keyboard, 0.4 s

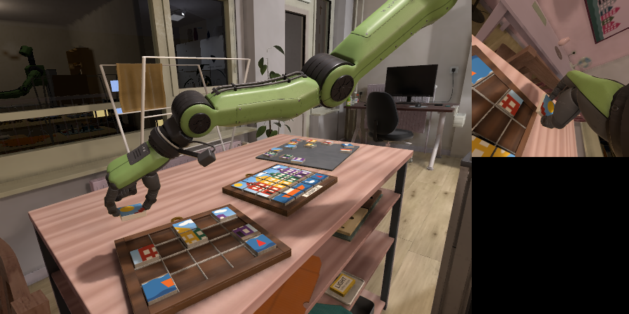R -214 230 462, -28 90 32, -85 -8 -52, 25, tips 14 19 124, 15 73 126, 7 45 62, -10 43 56. Base. Camera 335, -1 29 96, 100 5 0

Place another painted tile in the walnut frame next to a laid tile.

> f25 w1 x15
